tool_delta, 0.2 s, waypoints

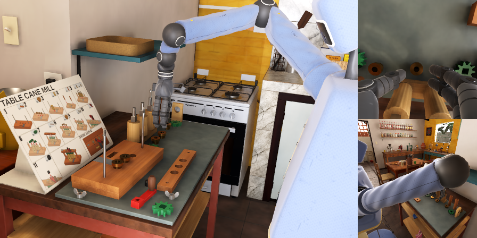R -34 486 1418, 0 100 0, -23 0 -97, 46, tips 0 -35 177, 15 33 178, -15 34 178. Base. Camera 573, 2 32 95, 100 -6 0

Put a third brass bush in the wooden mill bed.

R498494505501500501499t500500500i500501500m500500500 B500500500
